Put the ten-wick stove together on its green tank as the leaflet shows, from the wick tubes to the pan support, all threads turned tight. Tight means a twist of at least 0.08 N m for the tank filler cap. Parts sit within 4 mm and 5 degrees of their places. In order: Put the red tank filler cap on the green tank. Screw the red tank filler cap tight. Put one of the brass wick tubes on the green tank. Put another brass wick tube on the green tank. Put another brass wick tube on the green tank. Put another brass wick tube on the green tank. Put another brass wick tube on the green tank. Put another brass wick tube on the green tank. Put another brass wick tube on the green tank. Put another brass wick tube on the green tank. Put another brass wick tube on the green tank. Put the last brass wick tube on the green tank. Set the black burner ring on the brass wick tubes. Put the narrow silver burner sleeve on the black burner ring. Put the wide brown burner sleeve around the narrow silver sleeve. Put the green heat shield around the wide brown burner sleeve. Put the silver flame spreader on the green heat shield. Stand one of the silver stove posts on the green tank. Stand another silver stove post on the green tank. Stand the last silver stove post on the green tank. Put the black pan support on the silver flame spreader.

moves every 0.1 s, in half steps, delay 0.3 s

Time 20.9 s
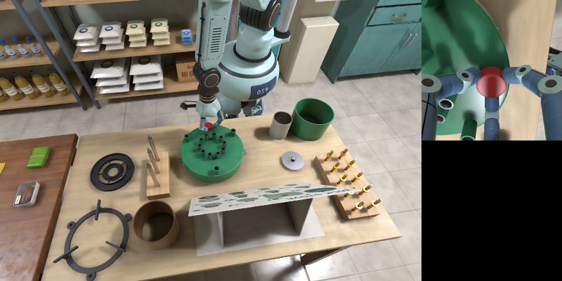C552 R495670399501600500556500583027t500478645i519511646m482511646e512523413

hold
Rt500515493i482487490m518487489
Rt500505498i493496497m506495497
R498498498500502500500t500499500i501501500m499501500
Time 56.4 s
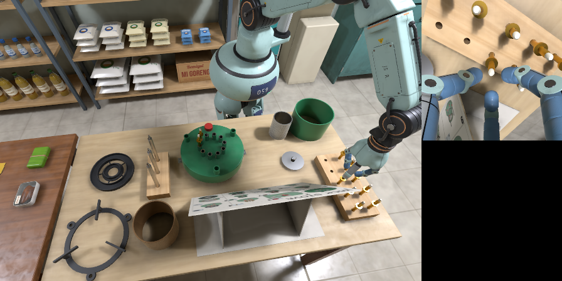C552 R614660339500600501515501401026t500479646i518511646m482510647e583542399

R500532502498498500500
R500536502t500505500i496497500m505497500
R500528502500500500500t500506500i496497500m505497500
R500516500t500506500i496497500m505497500
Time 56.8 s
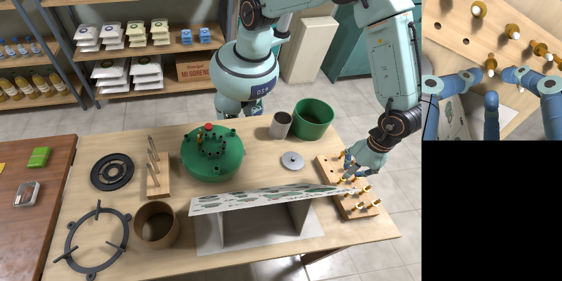C552 R614661339500600500515500401024t500480646i518510647m483510647e584543398

Rt500505500i495498500m505497500
Rt500506500i495498500m506497500
Rt500502499i498499499m503499498
Rt500507496i491494494m510495493
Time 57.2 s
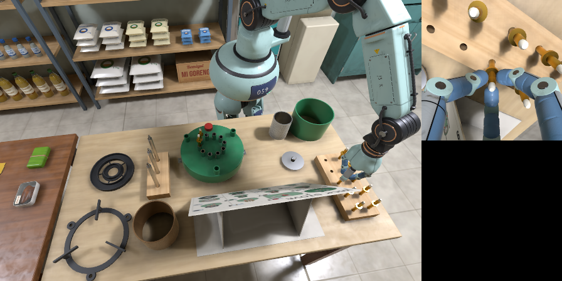C552 R614668339500600500515500401010t500487647i513507647m489506647e585546397

R500496500t500512492i483490488m517490487
R500472500t500516490i479488485m521488485
R498448500t500515491i480489486m520489486
R487440504500502500500m520490487
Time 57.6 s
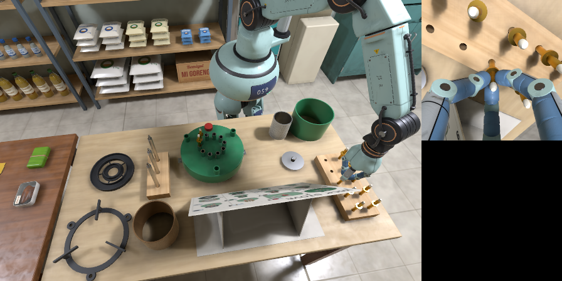C552 R614667339500600500515500401006t500490647i511506647m491505647e585546397

R472444511500504500500t500514492
R445456520500510500500
R424468528500514500500
R409476535502516502500
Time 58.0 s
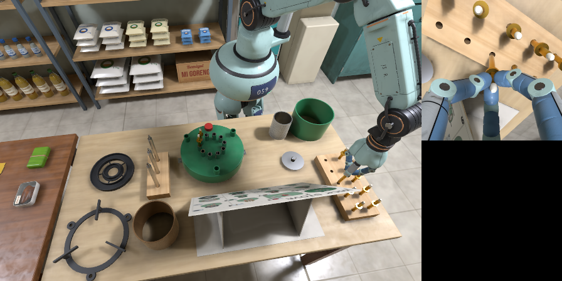C552 R613658339500600500515500401004t500491646i510506646m492504646e583540400

R405484536502516502500
R405490536500518500500
R403490538500518500500
R403488538502518502500
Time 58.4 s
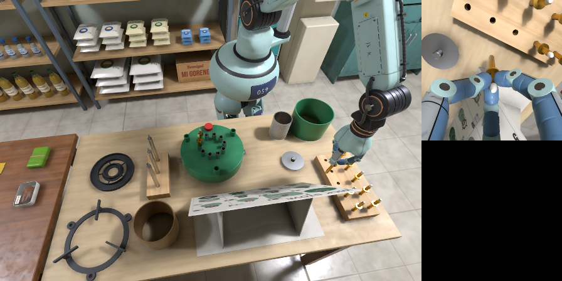C552 R597651345500600499505499400004t500491646i510506646m492504646e574528405

R403488536502518502500
R403490536500516502500
R405490536500516502500
R405488536500518502500
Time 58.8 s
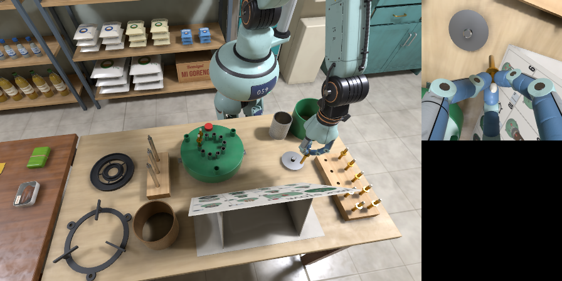C552 R576648353501600500492500400004t500491646i510506646m492504646e563520410

R403488536502518502500
R403488536502516502500
R405490536500516502500
R403488536500518502500
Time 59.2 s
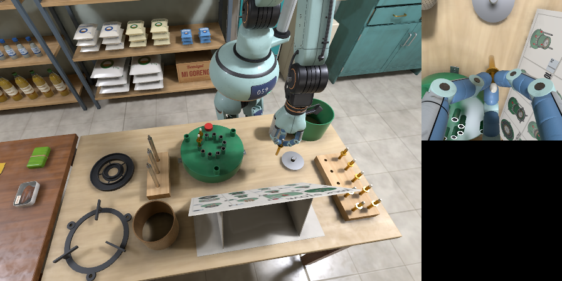C552 R555646361500600499479499402004t500491646i510506646m492504646e553514415

R405490536500518502500
R405488536500518502500m520491487
R403490536502516502500
R403490536502516502500
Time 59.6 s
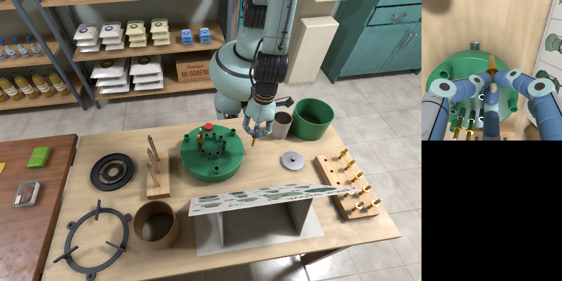C552 R534643369500600500467500406004t500491646i510506646m492504646e543510420

R405494536500518502500
R407502535500518502500
R414514532500514502500
R439524521500510502500
